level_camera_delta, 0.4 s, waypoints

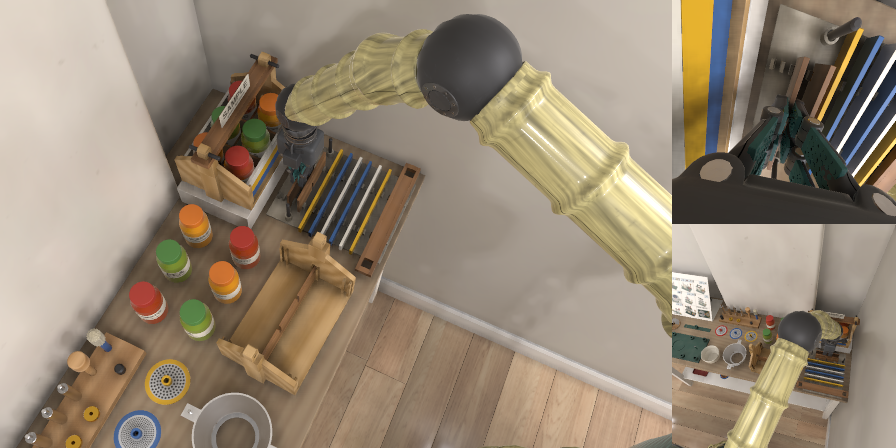R -29 1165 682, 0 100 0, 91 0 -42, 4. Camera 2003, 3 90 43, 100 -4 0

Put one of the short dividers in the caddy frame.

R499362474500455500496
